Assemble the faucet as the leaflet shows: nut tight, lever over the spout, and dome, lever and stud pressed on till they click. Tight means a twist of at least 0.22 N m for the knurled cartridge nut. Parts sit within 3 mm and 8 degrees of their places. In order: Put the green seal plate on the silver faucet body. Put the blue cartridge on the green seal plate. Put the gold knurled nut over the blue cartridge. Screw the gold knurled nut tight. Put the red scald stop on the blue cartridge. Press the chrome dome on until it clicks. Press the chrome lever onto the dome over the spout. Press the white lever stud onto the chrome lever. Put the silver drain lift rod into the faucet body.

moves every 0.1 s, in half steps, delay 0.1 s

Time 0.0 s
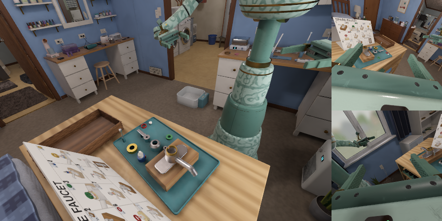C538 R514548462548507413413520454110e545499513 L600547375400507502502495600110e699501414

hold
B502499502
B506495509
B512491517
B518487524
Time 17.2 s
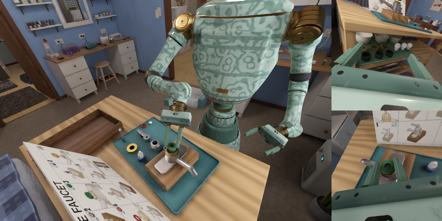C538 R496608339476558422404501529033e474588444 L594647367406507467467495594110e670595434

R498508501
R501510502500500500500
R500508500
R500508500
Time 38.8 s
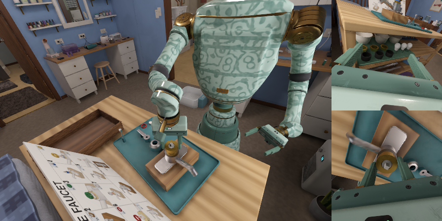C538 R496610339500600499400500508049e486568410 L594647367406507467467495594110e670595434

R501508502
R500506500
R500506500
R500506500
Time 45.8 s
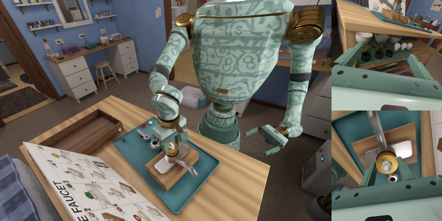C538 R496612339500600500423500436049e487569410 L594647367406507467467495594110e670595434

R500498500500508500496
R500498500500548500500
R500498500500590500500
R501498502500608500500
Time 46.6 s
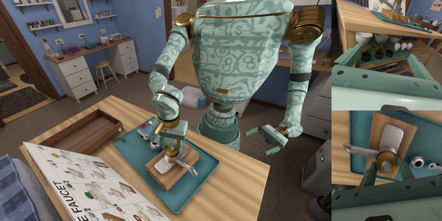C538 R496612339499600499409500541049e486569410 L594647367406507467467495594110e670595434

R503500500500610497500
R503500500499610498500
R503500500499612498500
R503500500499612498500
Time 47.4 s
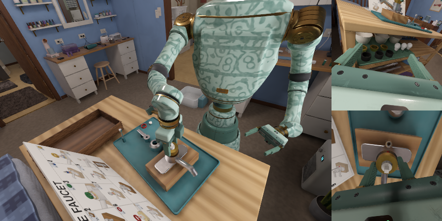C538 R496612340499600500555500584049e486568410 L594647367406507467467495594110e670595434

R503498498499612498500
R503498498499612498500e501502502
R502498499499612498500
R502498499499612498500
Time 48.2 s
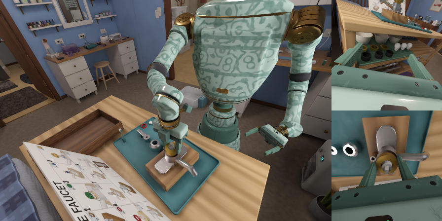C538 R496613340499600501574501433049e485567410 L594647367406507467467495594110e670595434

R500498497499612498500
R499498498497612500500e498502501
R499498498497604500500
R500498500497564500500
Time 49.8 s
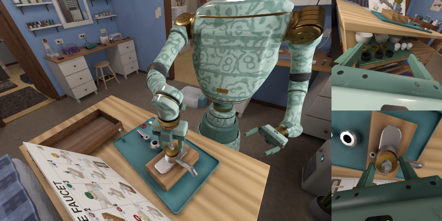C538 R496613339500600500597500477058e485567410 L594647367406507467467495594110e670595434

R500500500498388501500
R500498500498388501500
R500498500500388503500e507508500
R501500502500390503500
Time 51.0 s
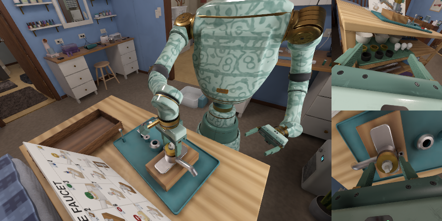C538 R496613339500600499430501571058e486569410 L594647367406507467467495594110e670595434

R500498500501388502500
R500498500501388502500
R500500500498388501500
R500500500498388501500
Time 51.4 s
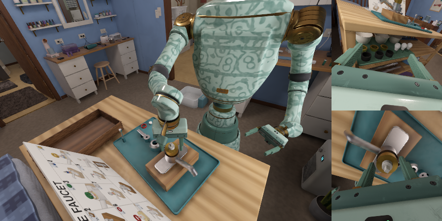C538 R496613339500600500400500493058e486569410 L594647367406507467467495594110e670595434

R500498500500398500500
R500498500500436500500
R500498500500478500500
hold
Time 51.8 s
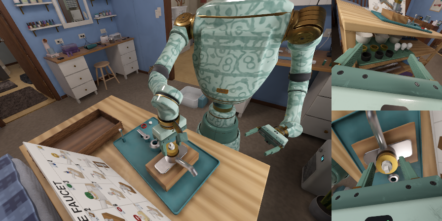C538 R496612339500600500422500437058e486569410 L594647367406507467467495594110e670595434

hold
R501500502500500500488
hold
hold
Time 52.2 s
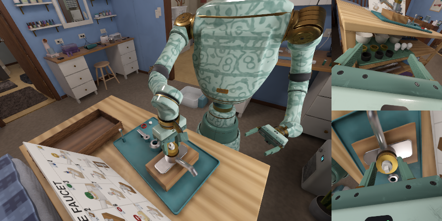C538 R496612339500600500423500437048e486569410 L594647367406507467467495594110e670595434

hold
R500500500500508500497e506506501
R500500500500548500500
R500500500500592500500
R501500502499608498500
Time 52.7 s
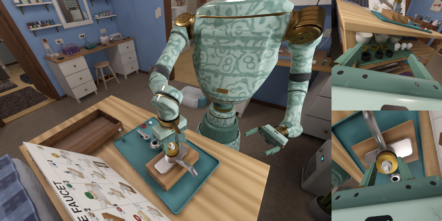C538 R496612339500600500413500450048e487570410 L594647367406507467467495594110e670595434

R501500502499610498500
R501500502500612497500
R501500502500612497500
R501500502500612497500
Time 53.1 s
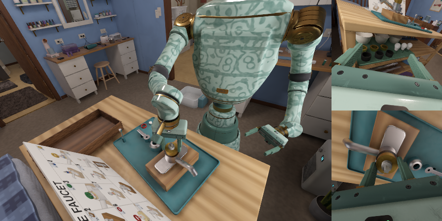C538 R496613339500600499405500532048e486569410 L594647367406507467467495594110e670595434

R503500500500612497500
R503500500499612498500
R503500500499610498500e503504500
R503500500500612497500
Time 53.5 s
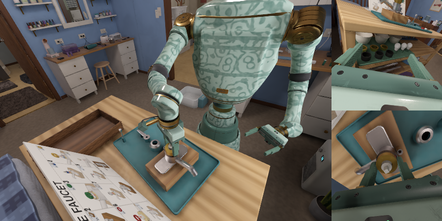C538 R496613339499600499463500593048e486568410 L594647367406507467467495594110e670595434

R503500500499612498500
R503500500499612498500
R502500499499610498500
R502500499499612498500
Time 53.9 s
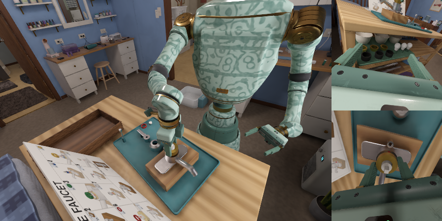C538 R496613340499600500546501589048e486569410 L594647367406507467467495594110e670595434

R502500499500612497500
R502500499499612498500
R502500499499612498500
R502500499499612498500
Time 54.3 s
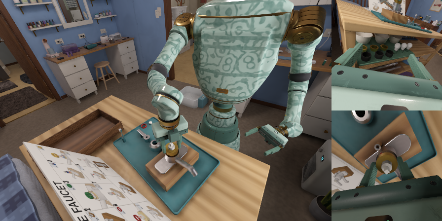C538 R496613340499600500597501523048e485568410 L594647367406507467467495594110e670595434

R502500499499612498500e503502500
R502500499499610498500
R502500499499612498500
R502500499499612498500
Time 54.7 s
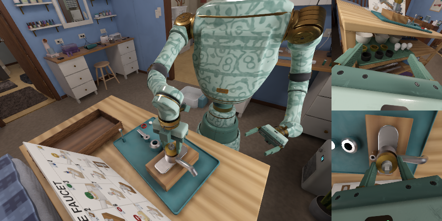C538 R496613340499600500581501441048e485567410 L594647367406507467467495594110e670595434

R502500499499612498500
R500500500498612497500
R500500500498602497500
R500500500499564498500
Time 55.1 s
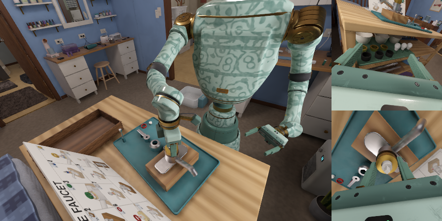C538 R496613340500600501508501400048e484566410 L594647367406507467467495594110e670595434

R500498500498522501510
hold
hold
R500500500
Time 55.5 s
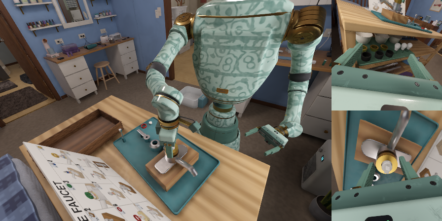C538 R496613339500600500479500402058e484566410 L594647367406507467467495594110e670595434

R500500500500492500500
R500500500500452500500
R500500500500410500500
R501500502500390500500
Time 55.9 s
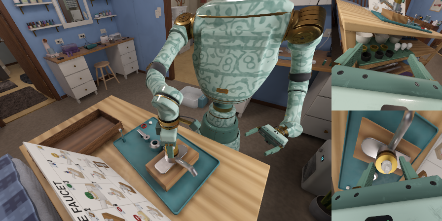C538 R496613339500600500495500400058e484566410 L594647367406507467467495594110e670595434

R501498502500388500500
R500498500500388503500
R500500500500388503500e507510500
R500500500500390500500
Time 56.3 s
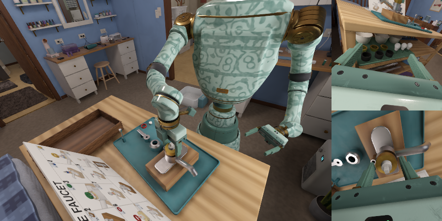C538 R496613339500600500572500431058e484567410 L594647367406507467467495594110e670595434

R500500500500390500500
R498498501500388503500
R501498502500388503500
R500500500501390502500
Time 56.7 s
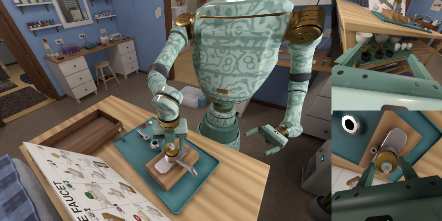C538 R496613339500600499600501509058e485568410 L594647367406507467467495594110e670595434

R500500500500388500500
R500498500500388500500
R501500502498388501500
R500500500498388501500
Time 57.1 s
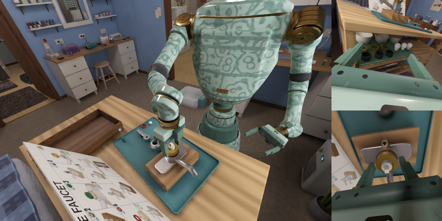C538 R496613339500600500558500581058e485568410 L594647367406507467467495594110e670595434

R498500501500390503500
R500498500500388503500
R500498500501388502500
R500500500500388500500
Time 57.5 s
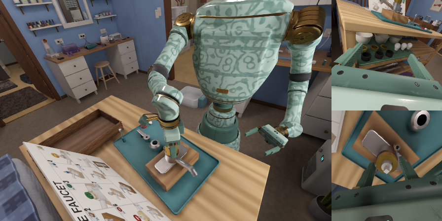C538 R496613339500600499476501597058e486569410 L594647367406507467467495594110e670595434

R501500502500390500500
R500500503498390501500e506506501
R500498500498388501500
R500498500498388501500
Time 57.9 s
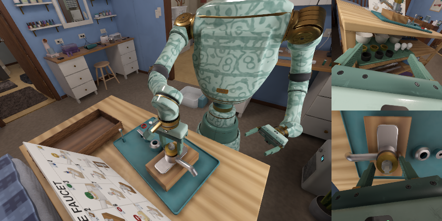C538 R496613339500600499411500545058e486569410 L594647367406507467467495594110e670595434

R500500500501388502500
R500500500501388502500
R500498500500396500500
R501498502500436500500
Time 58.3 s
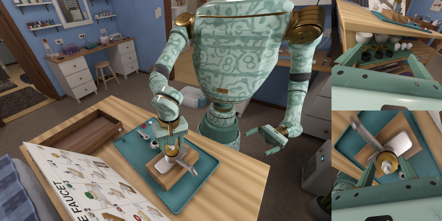C538 R496613339500600500408500462058e487569410 L594647367406507467467495594110e670595434

R501498502500478500500
R500500500
hold
hold
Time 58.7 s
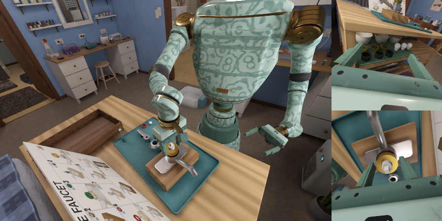C538 R496613339500600500423500437058e487569410 L594647367406507467467495594110e670595434

R501498502500502500487
hold
hold
hold
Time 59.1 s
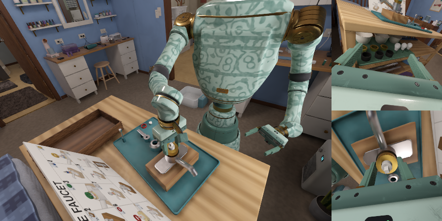C538 R496613339500600500422500437048e487569410 L594647367406507467467495594110e670595434

R500500500500506500500
R500500500499546498500
R500500500499590498500
R500500500500610500500
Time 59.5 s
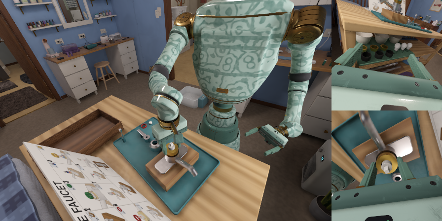C538 R496613339500600499409500458048e487569410 L594647367406507467467495594110e670595434

R501500502500612500500e503504500
R501500502500612500500
R501500502500612497500
R501500502500612497500
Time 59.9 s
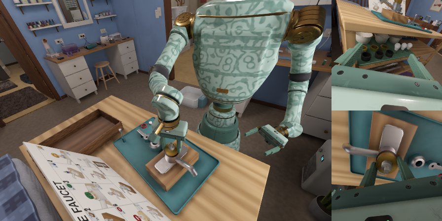C538 R496613339500600499409500542048e487569410 L594647367406507467467495594110e670595434

R503500500500612500500
R503500500500612500500
R503500500499612498500
R503500500500610497500
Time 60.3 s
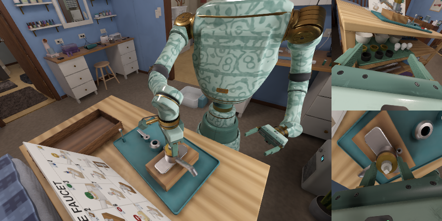C538 R496613339499600499473500596048e486569410 L594647367406507467467495594110e670595434

R502498499500612497500
R502498499499612498500
R502498499499612498500
R502498499499612498500e502504499
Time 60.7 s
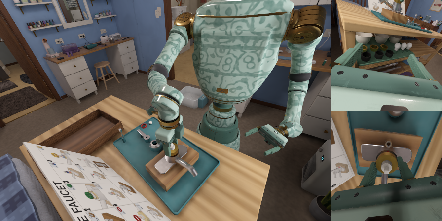C538 R496613340499600500556501583048e486568410 L594647367406507467467495594110e670595434

R502498499499610498500
R502498499499612498500
R502498499499614498500
R502498499499612498500
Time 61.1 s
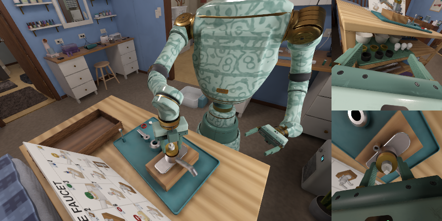C538 R496613340499600500599501512048e486568410 L594647367406507467467495594110e670595434

R502498499499612498500
R502498499499612498500
R502498499498612497500
R502498499498612497500
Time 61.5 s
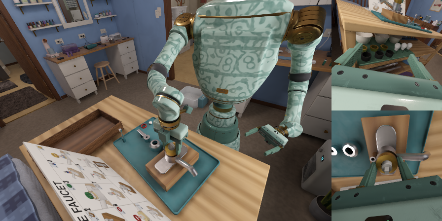C538 R496613340499600500573501432048e485567410 L594647367406507467467495594110e670595434

R502500499499612498500
R500500500499612498500e501502502
R500500500499604498500
R500500500499562498500
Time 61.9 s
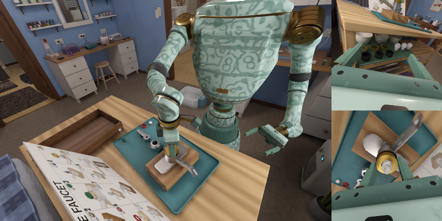C538 R496613340499600501497501400048e485567410 L594647367406507467467495594110e670595434

R500500500499520498510
hold
hold
R500498500498500501500
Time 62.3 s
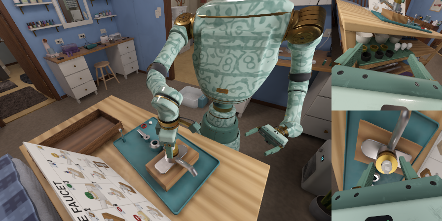C538 R496613339500600500478500402058e485567410 L594647367406507467467495594110e670595434

R500498500498492501500
R500500500500452500500
R500500500500410500500
R501498502500392500500
